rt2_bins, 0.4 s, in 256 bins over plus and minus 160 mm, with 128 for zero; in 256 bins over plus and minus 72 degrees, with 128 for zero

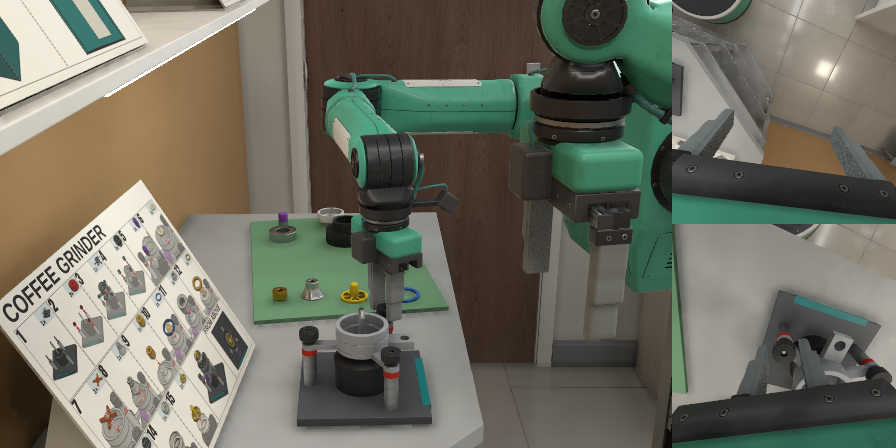R 484 112 978, 0 0 -100, -35 94 0, 33. L 430 559 1201, 0 0 -100, 0 100 0, 110. Camera 674 1087 1457, -12 -93 -34, -99 13 -3

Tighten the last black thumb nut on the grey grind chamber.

0 128 128 128 128 128 131 255 128 128 128 128 128 128 0
